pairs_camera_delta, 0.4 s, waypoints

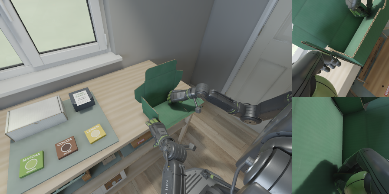R 180 32 893, -7 27 96, -100 -1 -7, 0, tips 15 44 120, 19 56 124, 5 55 123, -12 54 120, -27 59 109. L 42 190 688, -33 44 83, 7 89 -44, 94, tips 15 7 124, 21 -100 125, 4 -104 125, -12 -102 121, -28 -101 104. Base. Camera 1425, 2 -73 -68

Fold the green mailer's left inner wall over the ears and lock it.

R: position x=+4 y=+19 z=+11 rotation rx=-1.9 ry=+1.4 rz=-2.2 thumb thumb_x=+6 thumb_y=+28 thumb_z=-17 index index_x=+1 index_y=-21 index_z=-10 middle middle_x=+0 middle_y=-8 middle_z=-4 ring ring_x=+0 ring_y=-3 ring_z=-1 little little_x=+0 little_y=+0 little_z=+0 | L: position x=+14 y=-11 z=+1 rotation rx=+5.2 ry=-0.8 rz=-10.5 grip=-20 thumb thumb_x=+0 thumb_y=-18 thumb_z=+2 index index_x=+0 index_y=+9 index_z=+1 middle middle_x=+0 middle_y=+7 middle_z=+1 ring ring_x=+0 ring_y=+2 ring_z=+0 little little_x=+0 little_y=+2 little_z=+1 | base forward=+0 left=+0 turn_left=+0.0
